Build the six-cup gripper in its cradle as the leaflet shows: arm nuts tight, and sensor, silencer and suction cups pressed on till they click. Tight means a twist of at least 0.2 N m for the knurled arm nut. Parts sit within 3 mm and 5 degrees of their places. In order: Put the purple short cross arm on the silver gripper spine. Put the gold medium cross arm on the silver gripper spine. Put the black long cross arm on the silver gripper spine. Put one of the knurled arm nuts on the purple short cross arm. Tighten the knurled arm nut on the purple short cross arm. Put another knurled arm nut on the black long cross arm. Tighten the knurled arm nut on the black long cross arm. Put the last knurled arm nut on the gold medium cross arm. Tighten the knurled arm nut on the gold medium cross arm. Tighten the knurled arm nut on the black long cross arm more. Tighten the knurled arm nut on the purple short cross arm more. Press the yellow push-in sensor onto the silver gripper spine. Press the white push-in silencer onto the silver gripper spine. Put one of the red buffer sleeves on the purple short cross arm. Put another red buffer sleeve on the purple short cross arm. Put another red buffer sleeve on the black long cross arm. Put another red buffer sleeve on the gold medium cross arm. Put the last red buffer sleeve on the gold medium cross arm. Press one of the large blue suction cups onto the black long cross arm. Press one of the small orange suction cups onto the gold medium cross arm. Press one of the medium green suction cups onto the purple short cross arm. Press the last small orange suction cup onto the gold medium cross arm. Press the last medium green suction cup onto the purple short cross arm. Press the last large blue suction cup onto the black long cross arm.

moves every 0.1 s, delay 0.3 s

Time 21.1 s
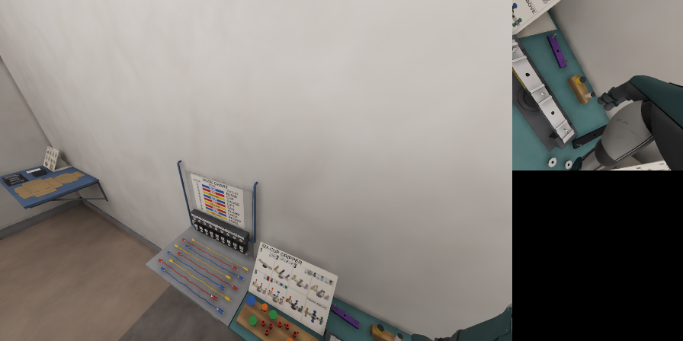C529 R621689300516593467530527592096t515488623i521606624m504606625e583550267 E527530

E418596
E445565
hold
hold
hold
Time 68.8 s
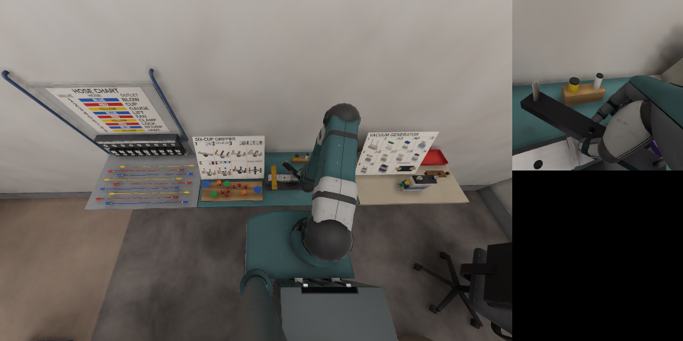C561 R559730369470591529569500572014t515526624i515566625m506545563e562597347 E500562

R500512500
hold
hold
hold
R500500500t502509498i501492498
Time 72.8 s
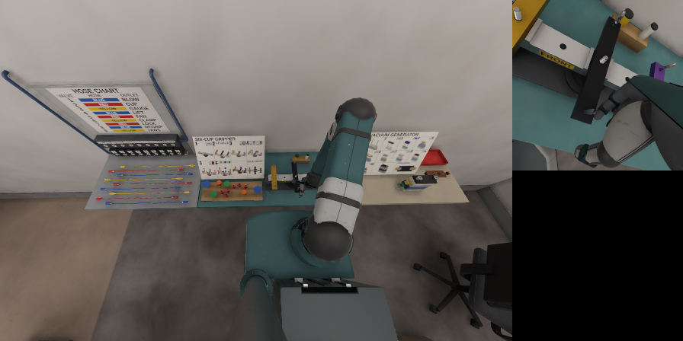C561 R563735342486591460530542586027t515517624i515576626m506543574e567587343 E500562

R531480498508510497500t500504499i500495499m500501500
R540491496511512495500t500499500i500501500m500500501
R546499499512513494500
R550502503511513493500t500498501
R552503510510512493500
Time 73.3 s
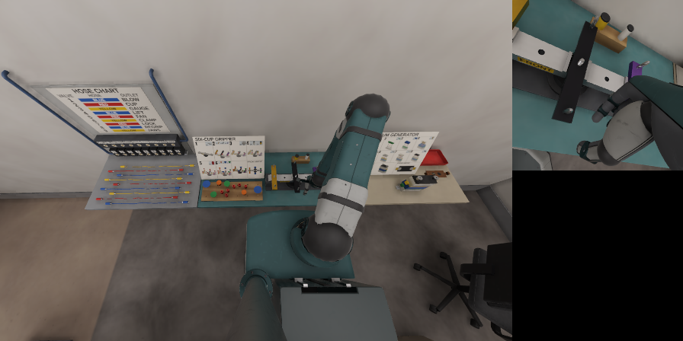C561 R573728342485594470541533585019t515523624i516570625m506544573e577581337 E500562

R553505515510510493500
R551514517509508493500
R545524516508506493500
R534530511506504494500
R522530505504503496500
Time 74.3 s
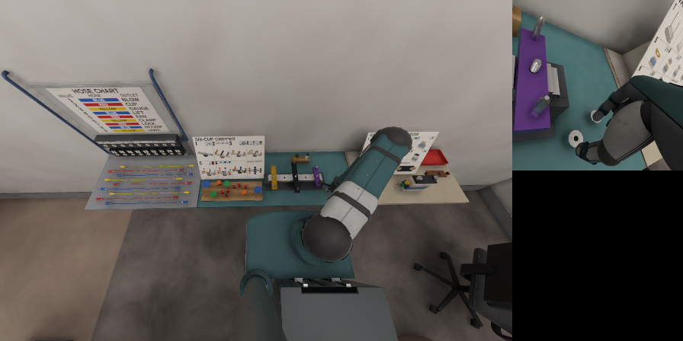C561 R612742352499600500567501574023t515520625i515573626m506543575e597601329 E500562

R500514500
R500525500
R500529500
R500525500
R500515500
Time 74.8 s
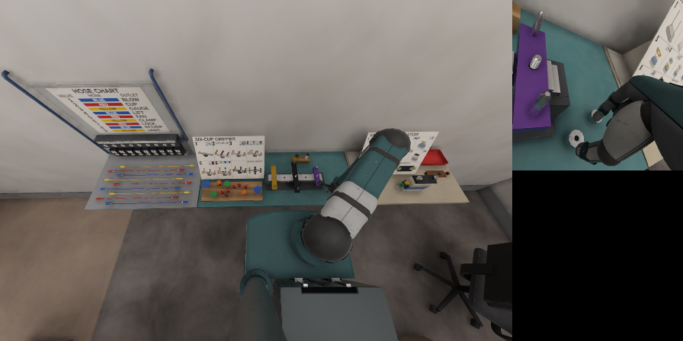C561 R612746352500600500567501574023t515520625i515573626m506543575e597607329 E500562

hold
hold
hold
hold
Rt500507500i500495500
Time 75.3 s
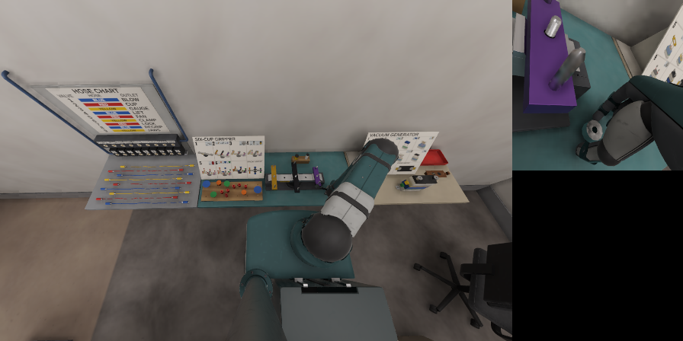C561 R612755352500600500567500574023t515520625i515573626m506543575e597614329 E500562

hold
Ri500494500
Rt500505500i500494500
Rt500502499i500498499
Rt500506499i500494499m500500497
hold
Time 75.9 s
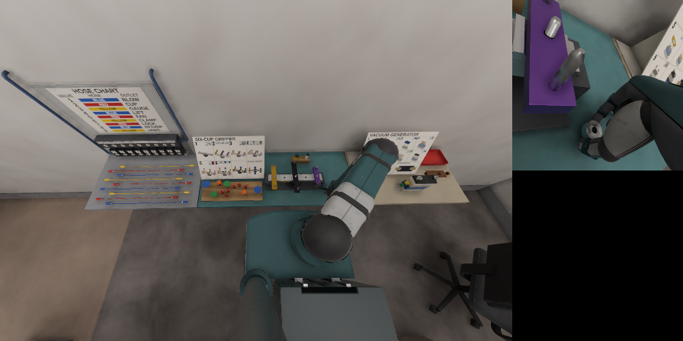C561 R613755352500600500567500574012t515527625i516567626m506543575e597614329 E500562

Rt500505499m500500497
R500498500t500506499m500500497
R500486501i501495499m500500497
R498472502500499500500m500500497
R495462508500498500500m500500497
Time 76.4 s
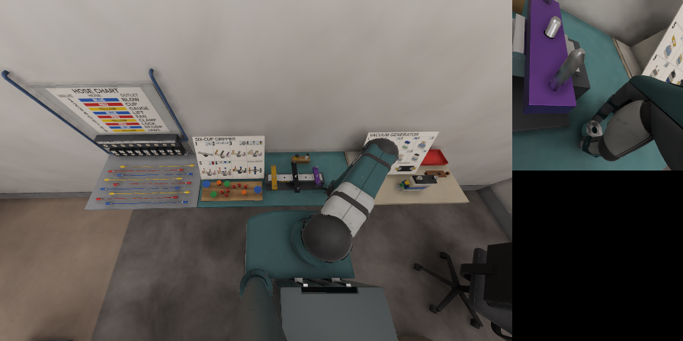C561 R613755352500600500567500574010t515529624i515565626m507544571e597614329 E500562

R493459515500496500500
R489463525500494500500t500504499i500496499
R483470533500492500500t501504499
R473473529500491500500m500500501
R465475520500490500500
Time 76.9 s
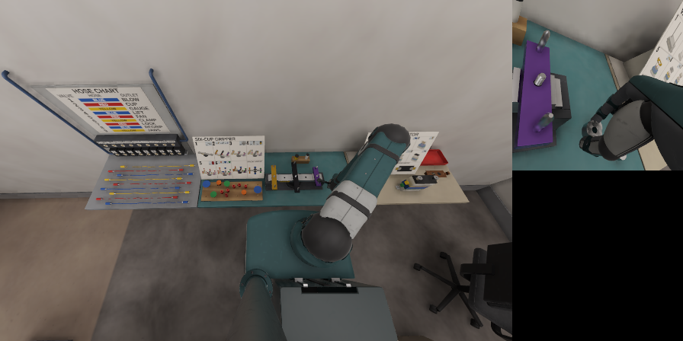C561 R610736359500600500562500578010t515529625i515566626m507544567e592595332 E500562

R465483514500491500500
R471492511500493501500i501495499
R483498507500496501500t500505499
Rm500500499
R498500501
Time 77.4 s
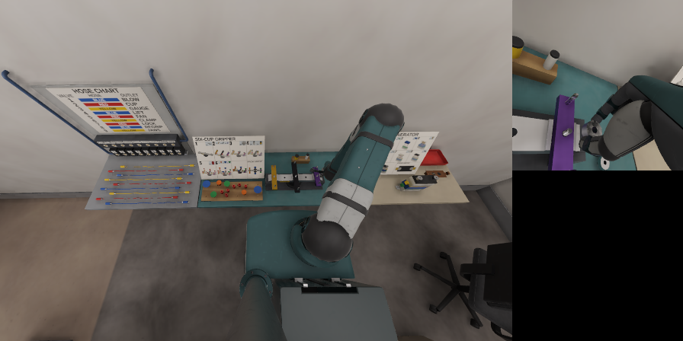C561 R594726369500600500549500587010t515529625i515566626m507544568e580585337 E500562

hold
hold
hold
R500507500
R500515500
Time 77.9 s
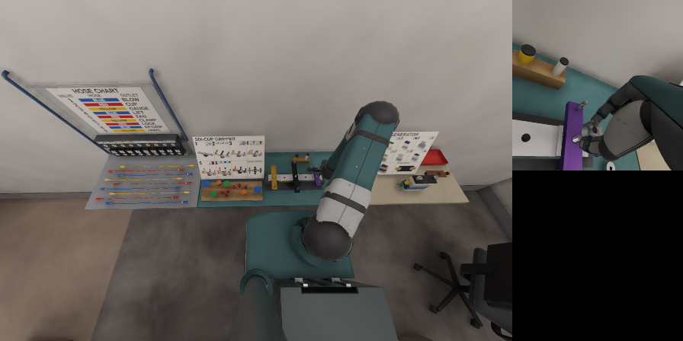C561 R593726370500600500548500588010t515529625i516566626m507544567e579585337 E500562

R501518500
R501517500
R500510500
R500503500
hold
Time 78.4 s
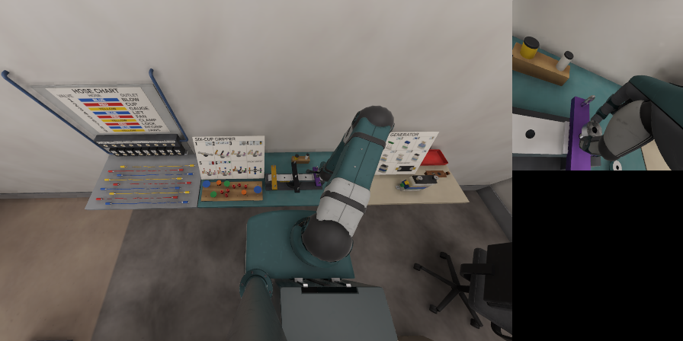C561 R593733370500600500548500588010t515529625i516565626m507543567e580592339 E500562

hold
Rt500503499i500498499
Rt500501500i500501500
Rt500498500i500502500
Rt500496500i500504500
Rt500489500i500510500m500500502
Rt500488500i500511500m500500504
Rt500492500m500500506
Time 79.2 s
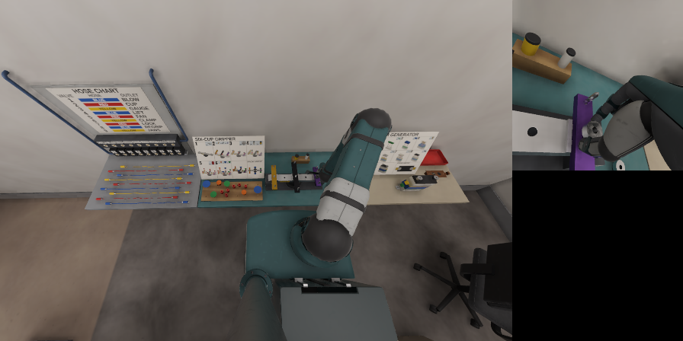C561 R593733370500600500548500588014t515526625i516567625m507543567e580593339 E500562

hold
Rm500500503
hold
R500499500498500501500
R500497500495500503500
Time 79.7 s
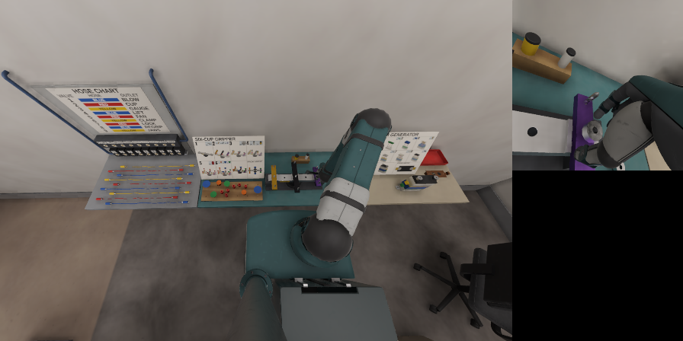C561 R593733370500600500548500588030t515516625i516578625m507543573e580593339 E500562

R500495501492500505500
R500494500489500506500
R500493500487500507500
R500493500486500507500
R500494501487500507500m499500501
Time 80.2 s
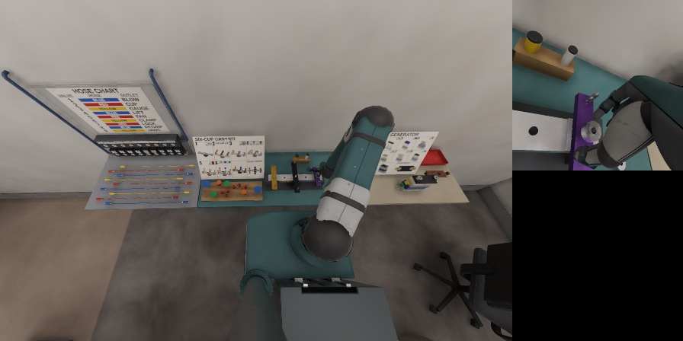C561 R592732370494599489548513587030t515515625i516578625m507543574e580588338 E500562

R500495501490500505500
R501496497494500503500
R502498490497501502500
R503499486499502501500
R503500485500502500500i499499500
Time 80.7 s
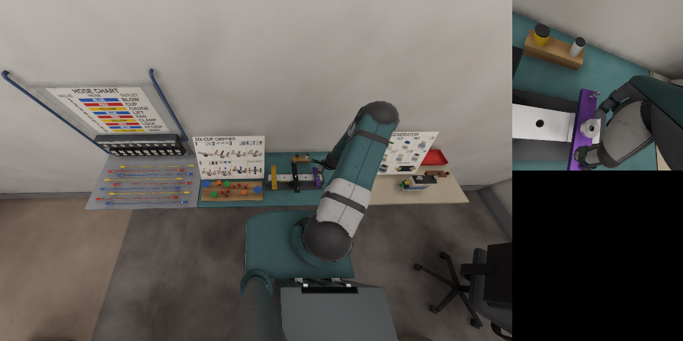C561 R592729368483594469545535582030t515515625i516578625m506543574e579585337 E500562

R501501484500502500500i499496500
R499501482500502500500i500494500
R495501485i501492500
R489500492500499500500
R487500499500497500500i500499500
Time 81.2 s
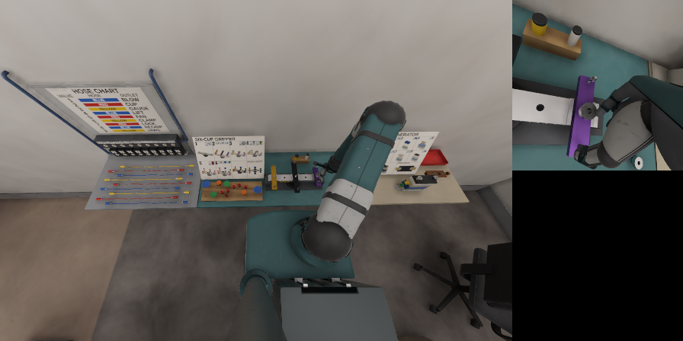C561 R593728361482594470548535580031t515515625i514581625m506543574e582583335 E500562

R488501504499497500500i500501500
R490500507499497500500i500502500
R491500509500497500500
R493500511500497500500i500504500
R495501513500498500500
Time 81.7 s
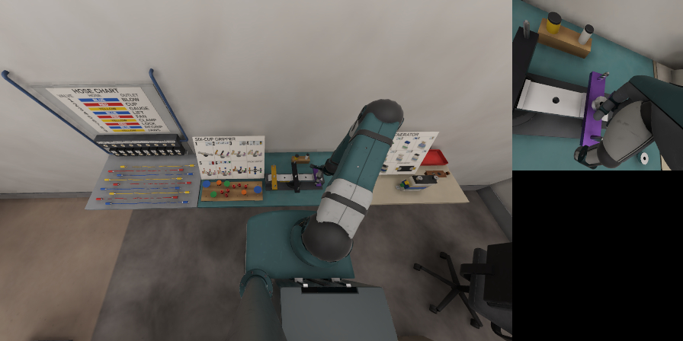C561 R587728360483593468545536582028t515515625i515575625m506543574e579582337 E500562

R499500515500498500500i499505500
R503500517i499506500
R506500513
R510500505500502500500i500501500
R512500499501503500500i500499500
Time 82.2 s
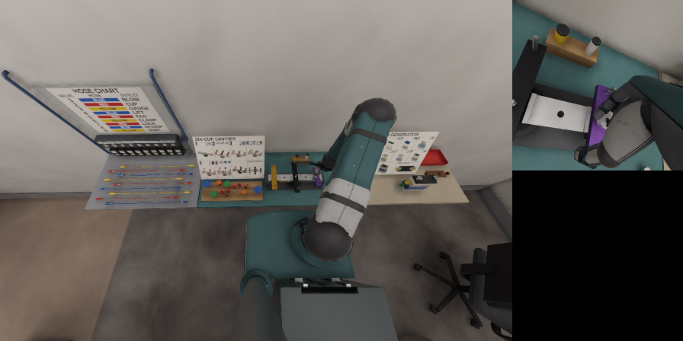C561 R586729367484593468541536584030t515516625i515579625m506543574e576584339 E500562

R510500494500503500500i500498500
R508500493500502500500
R507500492500502500500i500496500
R507500490500503500500
R505501487i500494500
